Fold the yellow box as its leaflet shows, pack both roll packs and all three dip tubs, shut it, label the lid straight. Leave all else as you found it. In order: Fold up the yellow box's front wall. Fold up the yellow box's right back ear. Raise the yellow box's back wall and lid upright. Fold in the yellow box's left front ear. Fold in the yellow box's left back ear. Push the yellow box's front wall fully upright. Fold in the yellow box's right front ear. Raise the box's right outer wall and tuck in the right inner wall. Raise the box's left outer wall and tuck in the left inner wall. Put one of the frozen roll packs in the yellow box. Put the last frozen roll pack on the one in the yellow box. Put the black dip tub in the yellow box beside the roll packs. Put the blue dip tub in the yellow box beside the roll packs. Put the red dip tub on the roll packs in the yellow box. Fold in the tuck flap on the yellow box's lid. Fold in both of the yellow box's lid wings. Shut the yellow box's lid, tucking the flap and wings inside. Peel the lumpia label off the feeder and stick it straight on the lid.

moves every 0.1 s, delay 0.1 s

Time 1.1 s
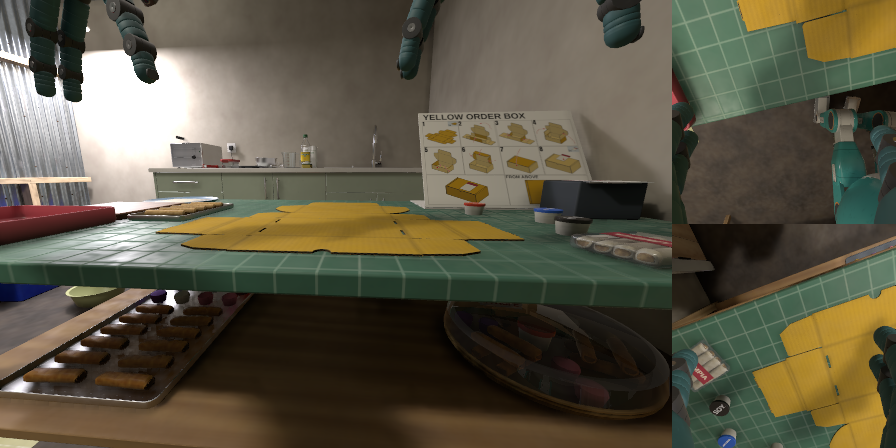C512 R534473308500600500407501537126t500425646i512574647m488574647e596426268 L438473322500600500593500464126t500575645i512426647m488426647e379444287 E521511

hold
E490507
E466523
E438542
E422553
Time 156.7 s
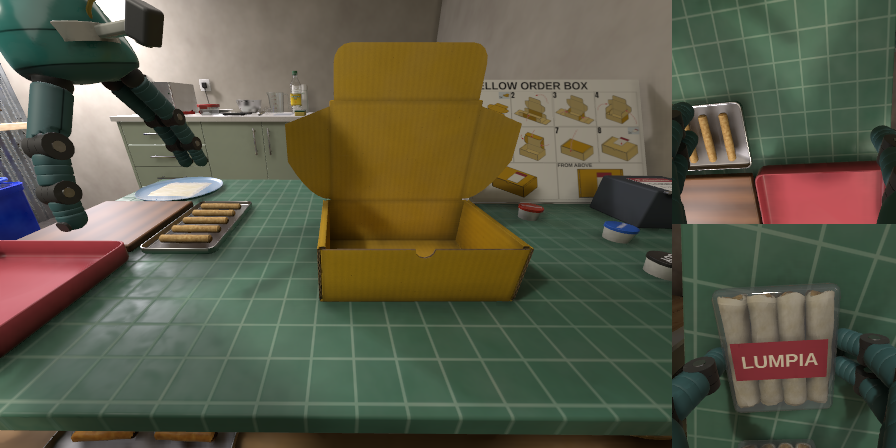C526 R614545298500600500476500597076t500450646i512544647m488544647e639459232 L451515316514598510484513402126t500575645i512426647m488426646e383481271 E500526

R486457504499494500500
R469468509499487500500e498508514
R453483515500480500500e496532528
R443493519500476500500e491544540
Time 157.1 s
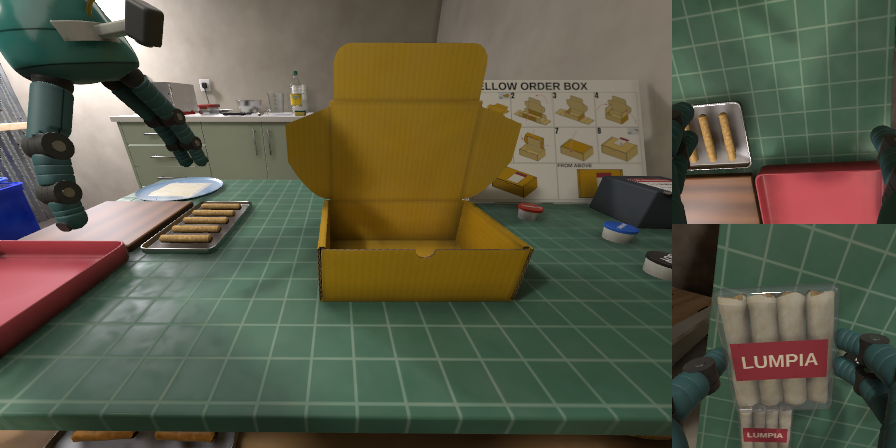C526 R604530301500600500461500592076t500450646i512544647m488544647e638462238 L451515316514598510484513402126t500575645i512426647m488426646e383481271 E500526

R440495520500474500500
R438497520500474500500
R438495521500474500500
R438497520500474500500
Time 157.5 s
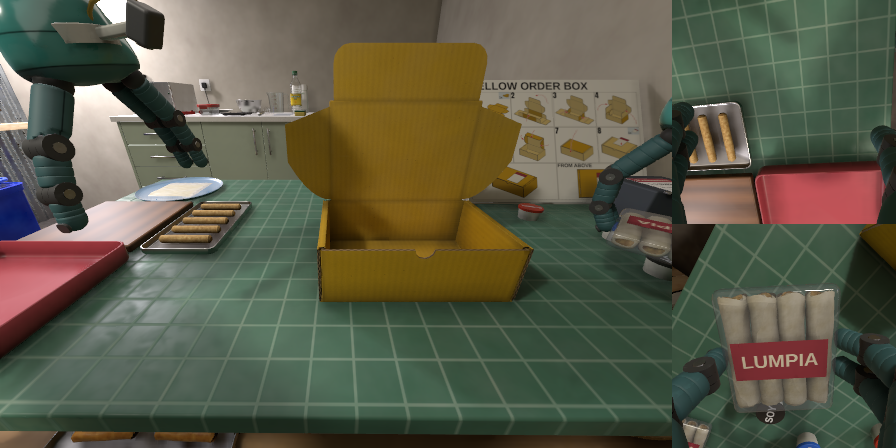C526 R577528310500600500429500570076t500450646i512544647m488544647e628479260 L451515316514598510484513402126t500575645i512426647m488426646e383481271 E500526

R438497520500474500500e461510549
R439496520500474500500e458500546
R440496520501474500500e455500541
R440496519501475501500e454493537
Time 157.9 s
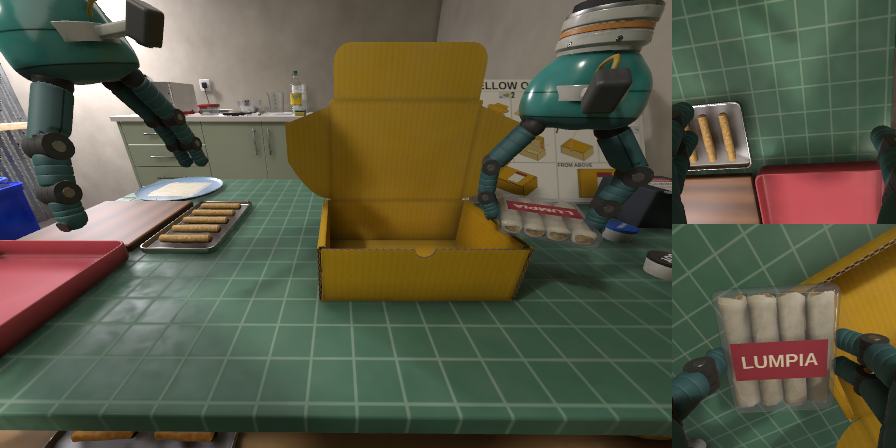C526 R550526319501600500407501537076t500450646i512544647m488544647e608481281 L451515316514598510484513402126t500575645i512426647m488426646e383481271 E500526

R443497518500476501500e455490532
R452496515500480501500e459493525
R464498511500485500500
R482499506501492500500
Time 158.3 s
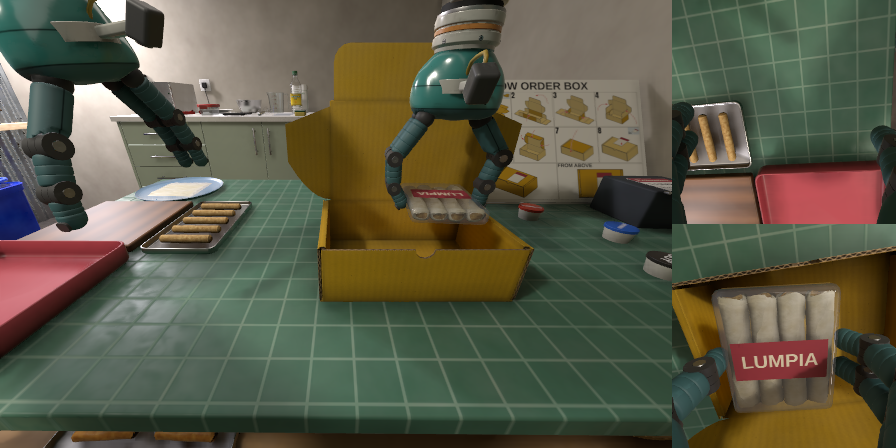C526 R527525326500600499400500504076t500450646i512544647m488544647e590478292 L451515316514598510484512402126t500575645i512426647m488426646e383481271 E500526

R495499502
R500500500
hold
R500501500
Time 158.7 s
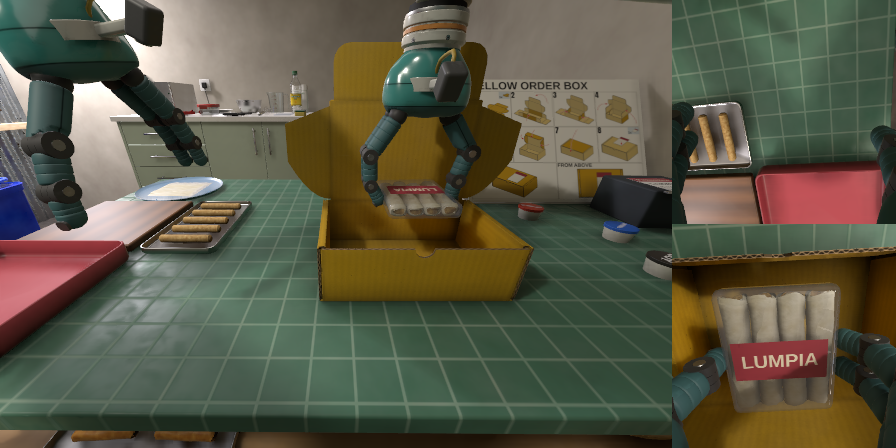C526 R524525327500600500400500499076t500450646i512544647m488544647e589478293 L451515316514598510484513402126t500575645i512426647m488426646e383481271 E500526

R500508500
R500517501
R500526501
R500531501
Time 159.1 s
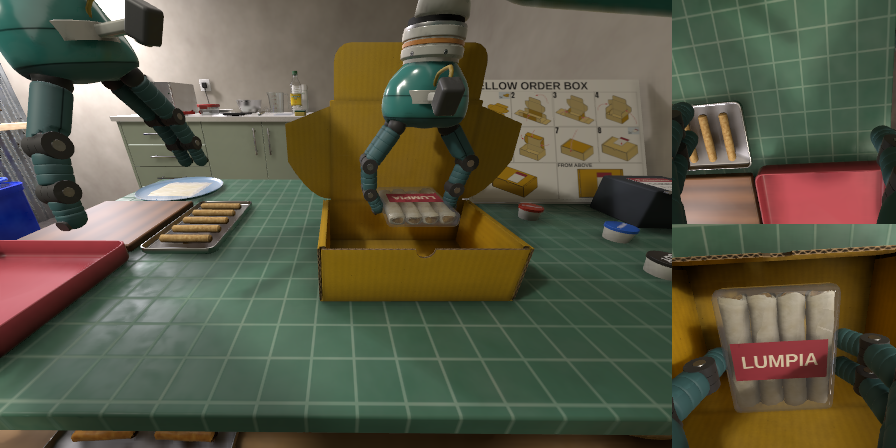C526 R524530327500600500400500500076t500450646i512544647m488544647e589481292 L451515316514598510484513402126t500575645i512426647m488426646e383481271 E500526

R499534502
R499533502
R500525500
R500517500
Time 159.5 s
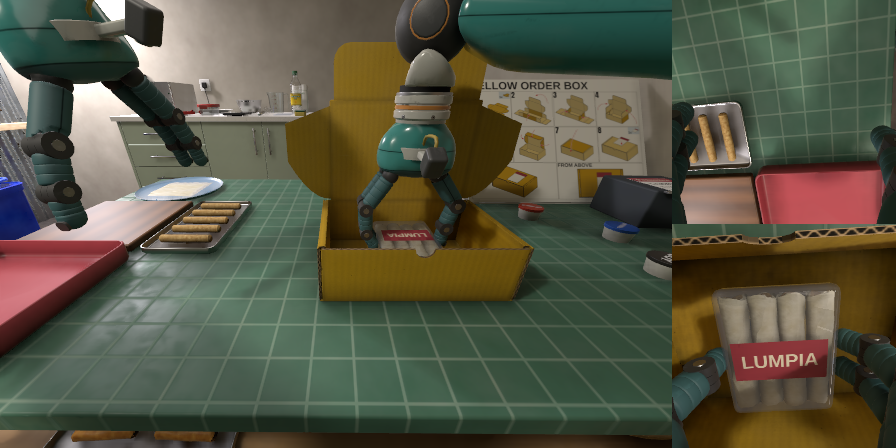C526 R524545328500600500400500500076t500450646i512544647m488544647e588488290 L451515316514598510484513402126t500575645i512426647m488426646e383481271 E500526

R500511500
R500507500t500518499i500486499m500485499
R500503500t500506500i500495500m500495500
Rt500499500i500501500m500501500
